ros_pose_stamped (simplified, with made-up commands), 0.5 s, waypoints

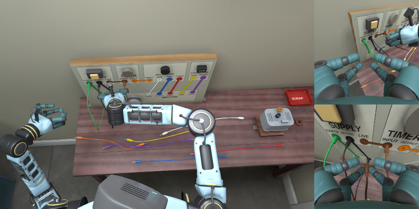R 575 96 1061, 75 17 -65, 22 -98 0, 25, tips 19 -21 109, 19 21 110, -19 11 132, -19 -11 132. L 473 293 1139, 79 -45 -42, -50 -87 -1, 25, tips 19 20 109, 19 -21 109, -19 -17 131, -19 16 131. Base. Camera 30 -68 1996, 46 -3 -89, -6 -100 0
right_pose: {position: {x: 0.5750, y: 0.0960, z: 1.0614}, orientation: {x: -0.902, y: -0.099, z: -0.419, w: 0.047}}
right_gripper: {position: 0.0250}
right_thumb: {thumb_x: 0.0186, thumb_y: -0.0207, thumb_z: 0.1092}
right_index: {index_x: 0.0186, index_y: 0.0206, index_z: 0.1095}
right_middle: {middle_x: -0.0186, middle_y: 0.0112, middle_z: 0.1317}
right_ring: {ring_x: -0.0186, ring_y: -0.0110, ring_z: 0.1317}
left_pose: {position: {x: 0.4732, y: 0.2932, z: 1.1390}, orientation: {x: 0.815, y: -0.218, z: 0.519, w: 0.136}}
left_gripper: {position: 0.0253}
left_thumb: {thumb_x: 0.0186, thumb_y: 0.0204, thumb_z: 0.1094}
left_index: {index_x: 0.0186, index_y: -0.0211, index_z: 0.1094}
left_middle: {middle_x: -0.0186, middle_y: -0.0171, middle_z: 0.1312}
left_ring: {ring_x: -0.0186, ring_y: 0.0164, ring_z: 0.1306}
base: {forward: 0.0000, left: 0.0000, turn_left: 0.000}

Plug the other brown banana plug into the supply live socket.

right_pose: {position: {x: 0.6042, y: 0.1176, z: 1.0656}, orientation: {x: -0.886, y: -0.011, z: -0.464, w: 0.005}}
right_gripper: {position: 0.0251}
right_thumb: {thumb_x: 0.0186, thumb_y: -0.0210, thumb_z: 0.1089}
right_index: {index_x: 0.0186, index_y: 0.0205, index_z: 0.1097}
right_middle: {middle_x: -0.0186, middle_y: -0.0016, middle_z: 0.1261}
right_ring: {ring_x: -0.0186, ring_y: 0.0038, ring_z: 0.1252}
left_pose: {position: {x: 0.4738, y: 0.2938, z: 1.1386}, orientation: {x: 0.815, y: -0.219, z: 0.519, w: 0.135}}
left_gripper: {position: 0.0252}
left_thumb: {thumb_x: 0.0186, thumb_y: 0.0199, thumb_z: 0.1088}
left_index: {index_x: 0.0186, index_y: -0.0213, index_z: 0.1095}
left_middle: {middle_x: -0.0186, middle_y: -0.0175, middle_z: 0.1308}
left_ring: {ring_x: -0.0186, ring_y: 0.0164, ring_z: 0.1307}
